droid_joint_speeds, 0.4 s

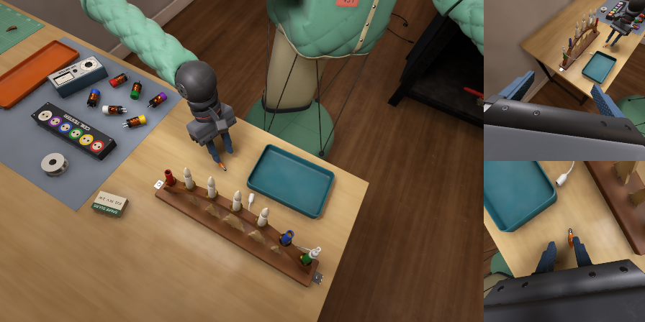R joints 102 98 -106 135 -96 63 4, 533 -469 39, 35 23 -91, 55 -84 0, 33. L joints 74 23 -44 97 93 -81 142, 804 -61 335, 8 -78 -63, -95 13 -28, 110. Torso joints 523. Camera 916 -524 680, -48 14 -87, 17 98 7

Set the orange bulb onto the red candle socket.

[-0.08, -0.04, -0.05, -0.04, -0.17, -0.10, 0.26, 0.70, 0.00, 0.00, 0.00, 0.00, 0.00, 0.00, 0.00, 0.00, 0.000]
